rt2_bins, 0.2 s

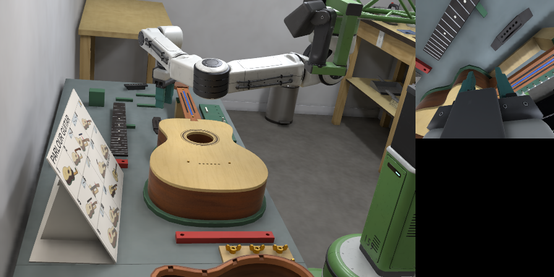R 775 -230 1004, -1 0 -100, -57 -82 0, 47. Base. Camera 969 1391 1624, -20 -89 -41, -98 16 12

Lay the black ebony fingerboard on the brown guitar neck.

0 161 115 110 129 128 75 77 128 128 128
